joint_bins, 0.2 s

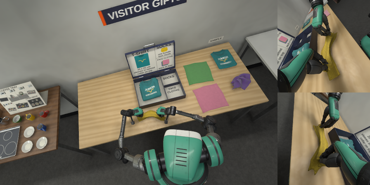R joints 62 24 -53 114 49 -82 15, 477 42 850, 0 0 -100, 61 79 0, 0, tips 14 40 125, 21 51 126, 5 50 126, -12 47 122, -28 49 109. L joints 52 50 -25 99 89 -86 -45, 522 224 855, 1 -1 -100, -26 97 -2, 0, tips 15 -44 125, 23 -54 127, 2 -48 125, -13 -47 122, -28 -49 110. Torso joints 165. Base. Camera -13 124 2270, 48 4 -87, -20 -97 -16

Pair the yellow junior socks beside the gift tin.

126 128 127 127 127 131 127 0 128 128 128 128 128 128 128 128 128 128 128 128 128 128 128 126 127 127 126 127 130 126 0 128 128 128 128 128 128 128 128 128 128 128 128 128 128 128 128 128 128 128
